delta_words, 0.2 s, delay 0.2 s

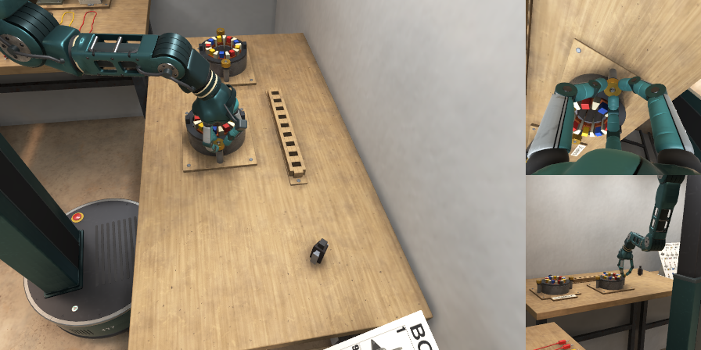R -80 581 559, 0 100 -1, -98 0 -18, 21, tips 0 -19 152, 15 9 152, -16 9 152. Base. Camera 665, 4 78 62, 100 -5 0

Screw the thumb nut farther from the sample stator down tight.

R right 1 away 1 cw 3 close 12t500501499i498499499m502499499
